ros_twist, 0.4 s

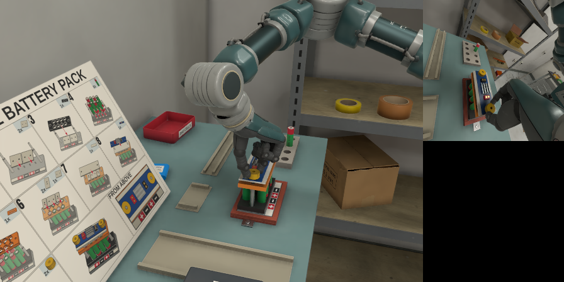R 450 -40 106, 0 -1 -100, -59 -81 1, 8, tips 15 30 124, 15 62 125, 6 45 63, -10 43 56, -22 42 50. Base. Camera 289 666 517, 30 -85 -44, -94 -33 0

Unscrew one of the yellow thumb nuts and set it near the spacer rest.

twist: {linear: {x: 0.001, y: 0.000, z: -0.003}, angular: {x: 0.00, y: 0.00, z: -0.03}}
gripper: {position: 0.000}
thumb: {thumb_x: 0.001, thumb_y: -0.026, thumb_z: 0.007}
index: {index_x: -0.004, index_y: 0.024, index_z: 0.009}
middle: {middle_x: 0.000, middle_y: 0.000, middle_z: 0.000}
ring: {ring_x: 0.000, ring_y: 0.000, ring_z: 0.000}
little: {little_x: 0.000, little_y: 0.000, little_z: 0.000}
cmd_vel: {linear: {x: 0.000, y: 0.000}, angular: {z: 0.000}}
